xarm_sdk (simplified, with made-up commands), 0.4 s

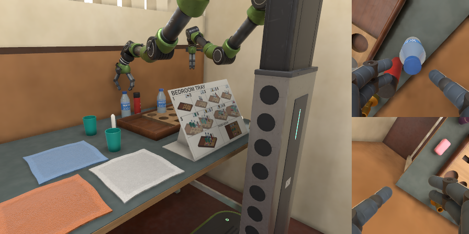R 705 -413 283, 0 0 -100, -69 73 0, 51, tips 0 -35 145, 12 34 147, -12 34 147. L 776 107 187, -2 -2 -100, 83 56 -3, 51, tips 0 35 145, 12 -33 146, -12 -33 146. Base. Camera -427 836 448, 69 -66 -31, -69 -72 0
right.set_servo_cartesian([705.2, -413.1, 283.2, 179.9, -0.1, -136.5])
right.set_gripper_position(345)
right.move_thumb(0.0, -34.7, 145.1)
right.move_index(11.5, 33.5, 146.6)
right.move_middle(-11.5, 33.6, 146.6)
left.set_servo_cartesian([775.7, 107.2, 187.4, -178.5, 0.3, 123.9])
left.set_gripper_position(347)
left.move_thumb(0.0, 35.2, 145.0)
left.move_index(11.5, -33.3, 146.3)
left.move_middle(-11.5, -33.3, 146.3)
base.move(0.0, 0.0, 0.0)

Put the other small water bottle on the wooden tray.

right.set_servo_cartesian([704.8, -411.6, 283.7, 179.9, -0.1, -136.6])
right.set_gripper_position(346)
right.move_thumb(0.0, -34.6, 145.2)
right.move_index(11.5, 33.6, 146.5)
right.move_middle(-11.5, 33.2, 146.5)
left.set_servo_cartesian([775.1, 108.8, 187.2, -178.5, 0.3, 123.9])
left.set_gripper_position(350)
left.move_thumb(0.0, 35.5, 145.1)
left.move_index(11.5, -33.7, 146.3)
left.move_middle(-11.5, -33.7, 146.3)
